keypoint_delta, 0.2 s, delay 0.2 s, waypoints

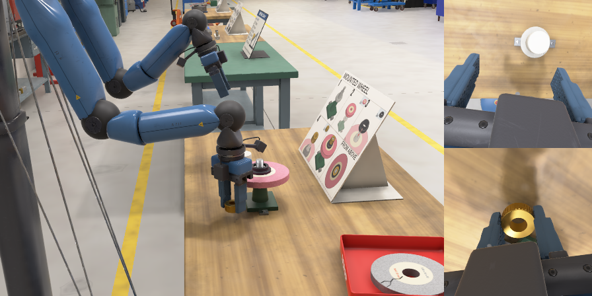R 8 556 1187, 1 100 -1, -71 1 71, 39. L -5 367 1616, 37 93 -7, -6 -6 -100, 94. Base. Camera 597, -1 33 95, 100 3 0

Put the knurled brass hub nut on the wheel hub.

R497472502482499528531499464 L500501500 B500501500
